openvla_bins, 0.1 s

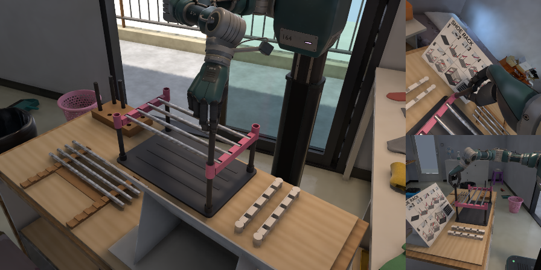R 23 -25 805, -1 82 58, -38 53 -76, 10, tips 15 34 125, 24 59 126, 6 57 126, -10 40 63, -22 39 57. Base. Camera 1536, 2 -82 -58

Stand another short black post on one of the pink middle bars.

128 128 128 128 128 128 30 128 128 128 128 129 128 128 129 128 128 128 128 128 128 128 128 128 128
